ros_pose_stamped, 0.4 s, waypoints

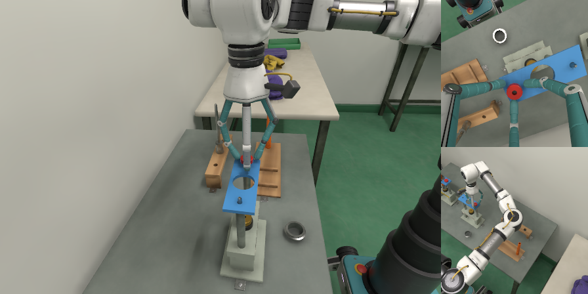R 518 82 248, 0 0 -100, 83 55 0, 36, tips 0 -24 199, 21 12 199, -21 11 200. Base. Camera 489 481 560, 17 -80 -57, -98 -16 -7
pose: {position: {x: 0.5178, y: 0.0823, z: 0.2484}, orientation: {x: -0.473, y: -0.881, z: -0.001, w: 0.000}}
gripper: {position: 0.0357}
thumb: {thumb_x: 0.0000, thumb_y: -0.0241, thumb_z: 0.1993}
index: {index_x: 0.0211, index_y: 0.0123, index_z: 0.1992}
middle: {middle_x: -0.0214, middle_y: 0.0115, middle_z: 0.1999}
base: {forward: 0.0000, left: 0.0000, turn_left: 0.000}

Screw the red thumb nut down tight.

pose: {position: {x: 0.5178, y: 0.0817, z: 0.2485}, orientation: {x: -0.308, y: -0.951, z: -0.002, w: 0.001}}
gripper: {position: 0.0360}
thumb: {thumb_x: 0.0000, thumb_y: -0.0240, thumb_z: 0.1993}
index: {index_x: 0.0211, index_y: 0.0125, index_z: 0.1991}
middle: {middle_x: -0.0208, middle_y: 0.0112, middle_z: 0.1999}
